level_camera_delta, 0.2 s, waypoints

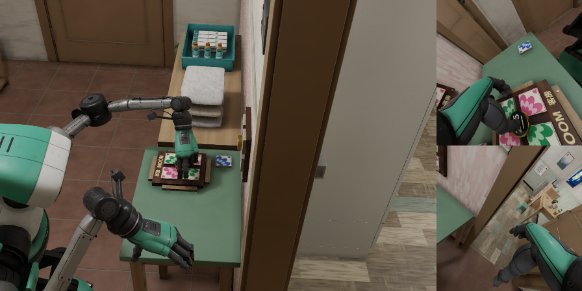R -96 854 609, 0 100 0, 100 0 6, 96, tips 15 -12 123, 21 106 124, 4 106 125, -13 107 122, -28 104 102. L -87 1089 1140, 1 100 0, -17 0 99, 58, tips 14 -9 124, 24 -83 126, 7 -83 126, -10 -40 66, -22 -40 60. Base. Camera 1138, 2 65 76, 100 -3 0

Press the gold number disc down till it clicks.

R502500502500500500500 L501514502498500501496t503496501i500500500m500500500r500500500l500500500 B500500500
